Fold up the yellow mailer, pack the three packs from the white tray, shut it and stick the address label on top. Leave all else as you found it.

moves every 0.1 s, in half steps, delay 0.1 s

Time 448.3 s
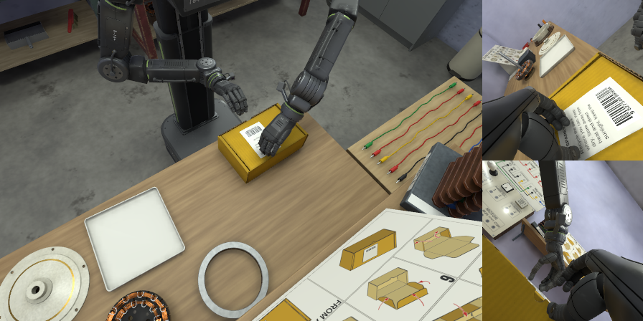C561 R512674388544550425531414460023t513522604i517557605m503558605r490559602l477561592e410664424 L533673357503600496574500567028t512483604i518443605m503440605r490440602l477438592e576600435

R511548488 Lt501499500i500498500
R513524484 Li500498500
Rm500500499
hold
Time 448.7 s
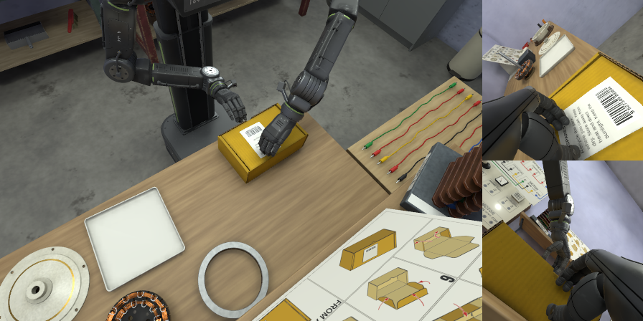C561 R513683387544549425525413457027t513520604i517559606m503559606r490559602l477561592e414665425 L533673356503600496574500567029t513482605i518442605m503440605r490440602l477438592e576599434

Lt500498500
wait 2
L495508509i500499501
L488508519t500498500
L481508528t501498500
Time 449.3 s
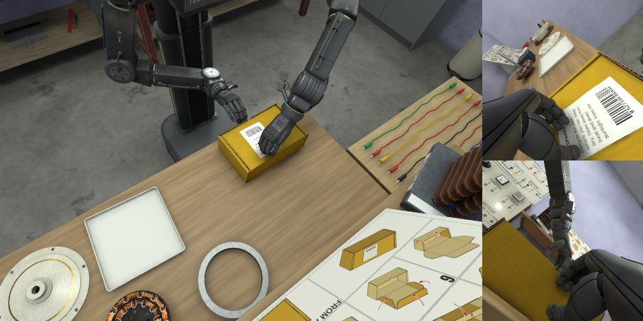C561 R513684386544550425525413457027t513520604i517559606m503559605r490559602l477561592e414665424 L533673357503600496574500567029t512482605i518441605m503440605r490440602l477438592e577599435

L476510537t502498500
L474508541t503499500
L474508541t504499500
L474508541t504500500i501499500
